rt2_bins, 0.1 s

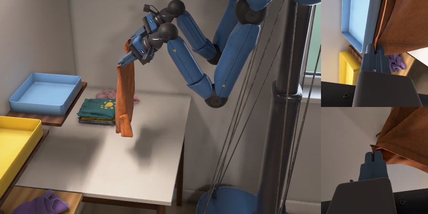R 551 -8 483, 79 11 -60, -40 83 -38, 2. L 550 233 479, 80 -1 -60, -60 -1 -80, 3. Base. Camera 163 1789 1232, 13 -85 -51, -99 -15 0

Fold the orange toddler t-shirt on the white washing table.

0 128 128 128 128 128 128 253 128 128 129 128 128 128 252 128 128 128
